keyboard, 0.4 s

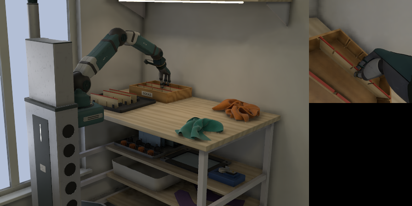R 62 526 2473, -8 100 -3, 66 7 75, 3, tips 15 38 125, 22 56 125, 4 55 125. Base. Camera 587, 0 25 97, 100 -1 0

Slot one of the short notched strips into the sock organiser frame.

> z15 thumb 0 -6 -1 index -1 6 0 middle 0 6 0
